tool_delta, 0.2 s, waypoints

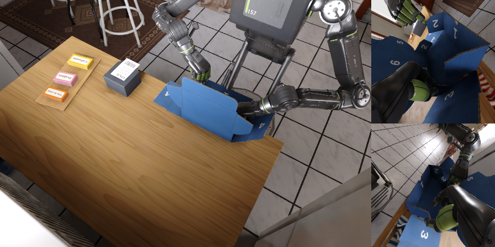R 57 810 711, -5 100 -8, 84 0 -54, 17, tips 15 24 124, 15 69 126, 6 43 74, -10 41 66, -22 39 60. L 213 862 519, -20 94 -29, 90 5 -44, 0, tips 14 -43 124, 16 -53 126, 7 -45 63, -10 -43 56, -22 -42 51. Base. Camera 918, 0 85 52, 100 0 0

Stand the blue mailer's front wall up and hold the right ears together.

R501500519501500500499t500500500i500500500m500500500r500500500l500500500 L501501503500501500500t510465480i508536478m500500500r500500500l501500500 B500500500
